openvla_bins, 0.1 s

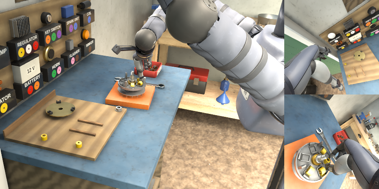R -7 -73 1182, 9 84 53, -19 -51 84, 9, tips 16 29 125, 15 64 126, 7 43 74, -10 40 66, -21 39 60. L -126 -260 754, -6 88 46, 100 9 -4, 96, tips 15 12 123, 21 -106 124, 4 -106 125, -13 -107 122, -28 -104 102. Base. Camera 570, 6 -88 -46

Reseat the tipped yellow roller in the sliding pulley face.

128 128 128 128 128 128 24 128 128 128 128 128 128 128 128 128 128 128 128 128 128 128 128 128 128 128 128 128 255 128 128 128 128 128 128 128 128 128 128 128 128 128 128 128 128 128 128
